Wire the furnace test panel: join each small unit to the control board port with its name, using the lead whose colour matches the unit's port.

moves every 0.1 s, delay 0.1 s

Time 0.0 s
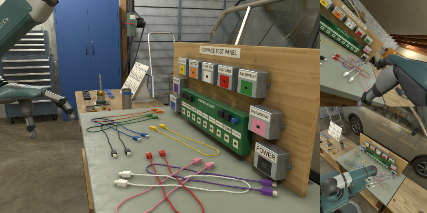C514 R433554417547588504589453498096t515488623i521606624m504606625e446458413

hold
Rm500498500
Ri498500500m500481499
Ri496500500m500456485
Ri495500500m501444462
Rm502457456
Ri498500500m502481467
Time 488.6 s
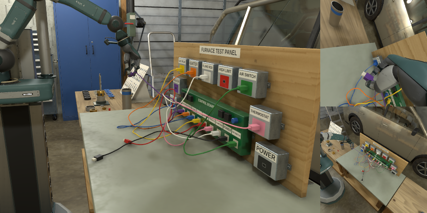C514 R466544591498595467577522560005t517532624i517560626m507545562e368452570

R494505510508511496500
R490504484509517497500
R486503460510523497500
R484502445511527497500
R483502438511529497500
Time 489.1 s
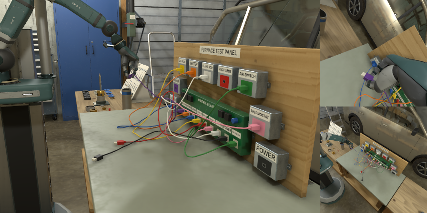C514 R461547586497599484592509538005t517532624i517560626m507545562e361448565

R483502436510529497500
R483502435510529497500
R483503434510529496500
R484509437510529496500
R487517440510528496500
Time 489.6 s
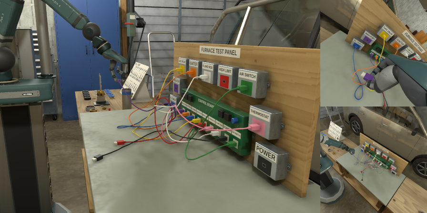C514 R453548559500600503600501492005t517532624i517560626m507545562e353444558

R492530446510527495500
R495542451510525495500
R497549455510523495500
R498550458509521495500
R499549465507517496500
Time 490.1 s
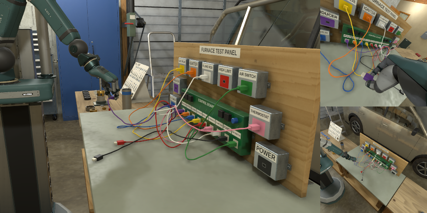C514 R450567532515597521583499444005t517532624i517560626m507545562e364450548

R499547474505512497500
R500545482502507498500
R500541489
R500534493
R500526496
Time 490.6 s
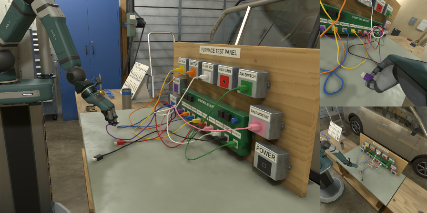C514 R451590522522594524573500432005t517532624i517560626m507545562e380463540

R500516498500500500500
R499509499
hold
hold
R500500500
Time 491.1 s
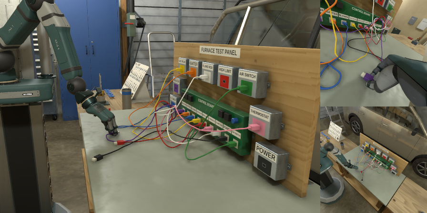C514 R451596522522595524573500431005t517532624i517560626m507545562e383467538

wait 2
R498501499507510492500t501510497i501487495
R496502499513520484500t501508498i501489496
R495504499517524477500t501507499i501490497
R495505499518523473500t501506499i501492498
R495507500517519471500t500506499i500493498
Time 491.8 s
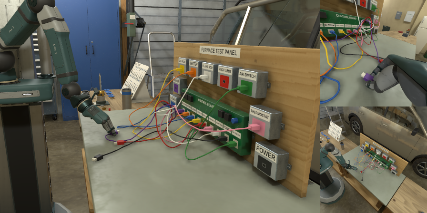C514 R450597522551580530552499414006t517531624i516560625m507545562e388473536

R495507499515515470500i500494498m500500501
R495507499512511471500t499506498
R496507499509508476500t500505498i501495498m500499502
R498505500505504485500
Rt499506499
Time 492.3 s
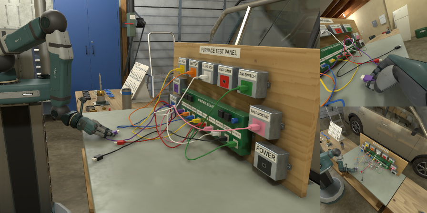C514 R450598522587540529532500405006t517530624i516559625m507545564e398493531

Rm500500501
Rt499506499m500500501
hold
Rm500500501
hold
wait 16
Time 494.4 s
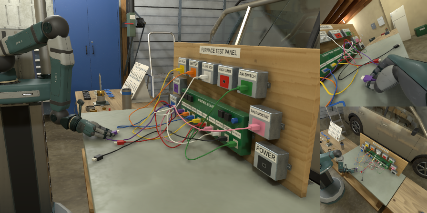C514 R450598522588537529531499405006t516531625i516560625m507544565e399493531

hold
hold
hold
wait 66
R500499500
R500497500t499510497i501490497m500500502
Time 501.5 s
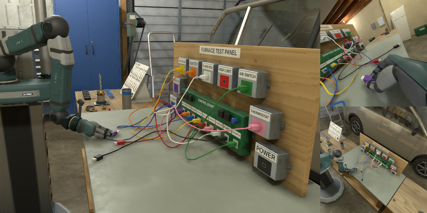C514 R450598522588537529531499405006t516531625i516560625m507544565e399493531

R500491500t501516495i503485495m500500501
R501484500t502519494i503482494m500501499
R501471500
R501459499m500501498
R503449496m500500498
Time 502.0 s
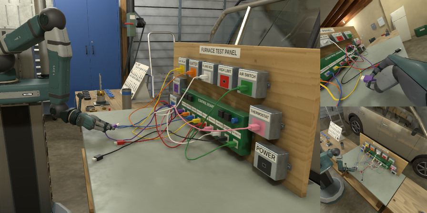C514 R450588521588537529531500405005t515532624i516559625m507545564e396486532

R508445492501501501500
R518450483501502501500
R526459475500503501500
R534470466500503502500
R539476461500504502500
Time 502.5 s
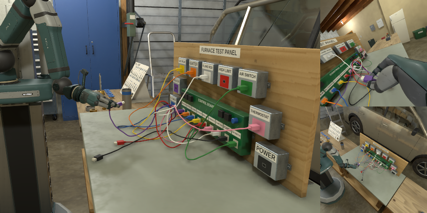C514 R461563511588539525527501404005t515532624i516559625m507545563e378462537

R538481461500504502500
R533484465500503502500
R523489473
R515493482500501501500
R507497491
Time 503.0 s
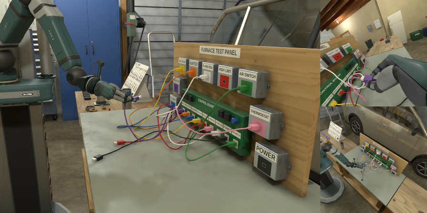C514 R475556497588542522523502403005t515532624i516559625m507545563e377463534

hold
R499500498
hold
R499500499500500500500
hold
B499500500
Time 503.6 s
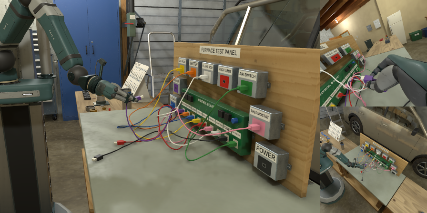C514 R476555495588542521523502403005t515532624i516559625m507545563e377463534

B492500500
B482500500
B470500500
R499499502 B460500501
B452500501
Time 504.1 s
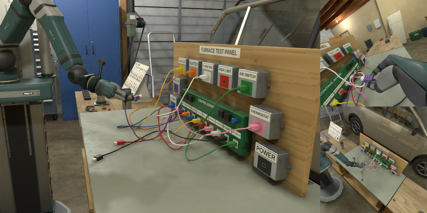C514 R474555503588542521523502403005t515532624i516559625m507545563e374463545

B445500501
B438500501
Rt501518494 B433500501
B431500501
B431500501
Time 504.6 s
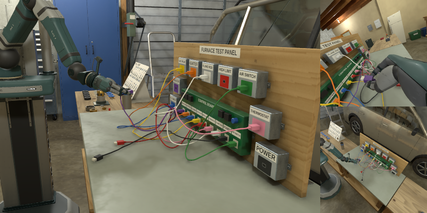C514 R464555534588542522523502403005t515532624i516559625m507545563e364463576

B432500501
B434500500
B438500500
B445500501
B453500501
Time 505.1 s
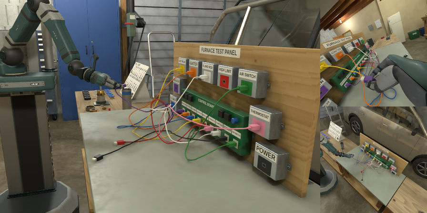C514 R453555567588542522523502403005t515532624i516559625m507545563e353463608

B462500501
B472500500
B483500500
hold
hold
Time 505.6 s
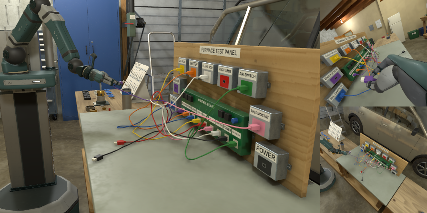C514 R449555582588542522523502403005t514532624i516559626m507545563e349463620

R500500499 B500500500
hold
hold
R508501500500499500500
R519503500500498501500
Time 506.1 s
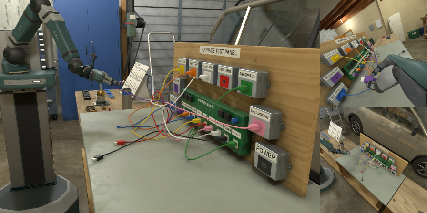C514 R449555582588542522523502403005t514532624i516559626m507545563e349463620

R536504501500497501500
R549505502500496502500
R560507501501496502500
R565508501501496502500
R564507502500496502500
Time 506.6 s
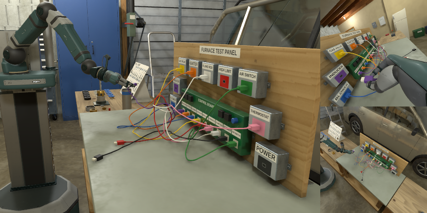C514 R473558583585544528529503404005t514532624i516559626m507545563e362477619

R558507502500496502500
R548506502500497501500
R539506502500498500500
R531506502500498500500
R524505501
